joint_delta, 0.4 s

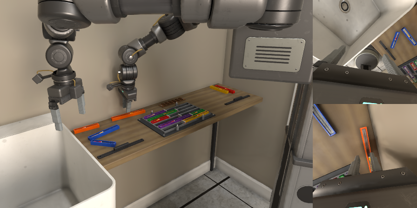R joints 72 17 -111 52 -56 -13 -101, 637 -273 58, 19 -16 -97, 75 -62 25, 30. L joints 92 15 -112 71 -70 9 147, 608 177 225, 0 0 -100, 0 -100 0, 110. Torso joints 845. Base. Camera 100 782 597, 31 -86 -41, -94 -33 -2

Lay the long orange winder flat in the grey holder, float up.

R480446484385529522470500 L500500500501500500500500 B500500500
